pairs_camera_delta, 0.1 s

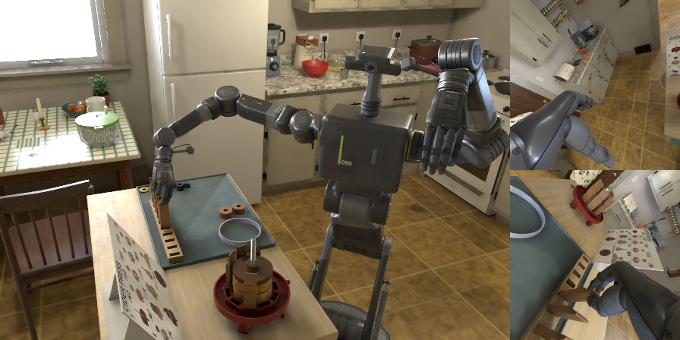R -331 107 1615, -27 89 37, 37 45 -82, 3, tips 15 37 124, 24 54 126, 6 55 125, -10 42 56, -22 41 51. L 376 -31 966, -3 89 46, 40 -42 82, 96, tips 15 12 123, 21 -106 124, 4 -106 125, -13 -107 122, -28 -104 102. Base. Camera 999, 3 -89 -46

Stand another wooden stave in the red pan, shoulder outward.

R: position x=+2 y=-51 z=-27 rotation rx=+0.0 ry=+0.0 rz=-0.1 grip=-3 thumb thumb_x=+3 thumb_y=+21 thumb_z=-8 index index_x=-2 index_y=-11 index_z=-4 middle middle_x=-1 middle_y=-9 middle_z=-5 ring ring_x=+0 ring_y=+1 ring_z=+0 little little_x=+1 little_y=-1 little_z=+0 | L: position x=+1 y=+0 z=+0 rotation rx=+0.1 ry=+0.0 rz=+0.1 | base forward=+0 left=+0 turn_left=+0.0
